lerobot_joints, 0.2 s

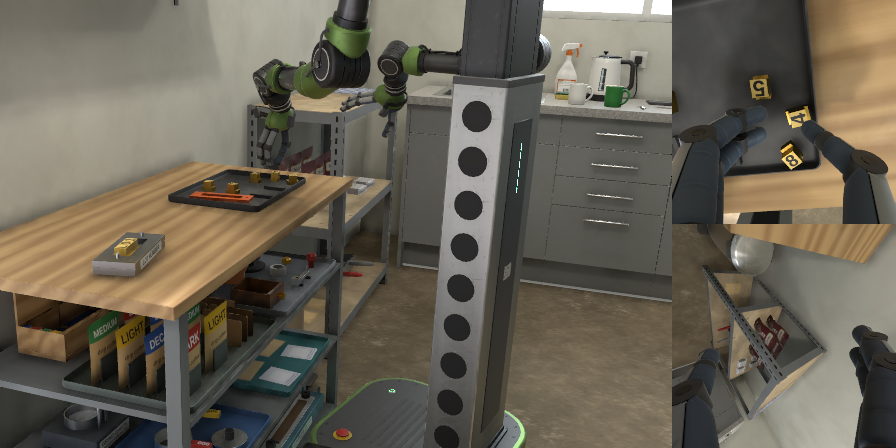R joints -3 -34 125 -32 -82 -14, 370 -297 166, 75 -19 -64, 61 58 54, 126, tips 0 -75 146, 12 74 147, -12 74 147. L joints -28 11 75 31 -65 107, 513 -43 66, 15 7 -99, 1 -100 -7, 34, tips 0 26 146, 12 -25 147, -12 -24 146. Torso joints 789. Base. Camera -626 1486 450, 50 -82 -28, -85 -53 4
{"right_j1.pos": -3.2, "right_j2.pos": -33.9, "right_j3.pos": 125.0, "right_j4.pos": -32.5, "right_j5.pos": -82.0, "right_j6.pos": -13.6, "right_grip.pos": 100, "right_thumb_x.pos": 0.0, "right_thumb_y.pos": -74.9, "right_thumb_z.pos": 145.6, "right_index_x.pos": 11.5, "right_index_y.pos": 73.7, "right_index_z.pos": 146.7, "right_middle_x.pos": -11.5, "right_middle_y.pos": 73.7, "right_middle_z.pos": 146.7, "left_j1.pos": -27.7, "left_j2.pos": 11.2, "left_j3.pos": 75.4, "left_j4.pos": 30.8, "left_j5.pos": -64.7, "left_j6.pos": 106.9, "left_grip.pos": 27, "left_thumb_x.pos": 0.0, "left_thumb_y.pos": 26.1, "left_thumb_z.pos": 146.0, "left_index_x.pos": 11.5, "left_index_y.pos": -24.9, "left_index_z.pos": 146.6, "left_middle_x.pos": -11.5, "left_middle_y.pos": -24.4, "left_middle_z.pos": 146.5, "t1.pos": 788.7, "forward.pos": 0.0, "left.pos": 0.0, "turn_left.pos": 0.0}

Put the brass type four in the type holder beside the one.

{"right_j1.pos": -3.3, "right_j2.pos": -34.0, "right_j3.pos": 125.0, "right_j4.pos": -32.5, "right_j5.pos": -82.0, "right_j6.pos": -13.6, "right_grip.pos": 100, "right_thumb_x.pos": 0.0, "right_thumb_y.pos": -74.8, "right_thumb_z.pos": 145.6, "right_index_x.pos": 11.5, "right_index_y.pos": 73.6, "right_index_z.pos": 146.7, "right_middle_x.pos": -11.5, "right_middle_y.pos": 73.6, "right_middle_z.pos": 146.8, "left_j1.pos": -29.5, "left_j2.pos": 13.0, "left_j3.pos": 71.9, "left_j4.pos": 29.8, "left_j5.pos": -60.8, "left_j6.pos": 109.5, "left_grip.pos": 27, "left_thumb_x.pos": 0.0, "left_thumb_y.pos": 26.4, "left_thumb_z.pos": 146.0, "left_index_x.pos": 11.5, "left_index_y.pos": -24.8, "left_index_z.pos": 146.7, "left_middle_x.pos": -11.5, "left_middle_y.pos": -24.5, "left_middle_z.pos": 146.4, "t1.pos": 788.8, "forward.pos": 0.1, "left.pos": 0.0, "turn_left.pos": 0.0}
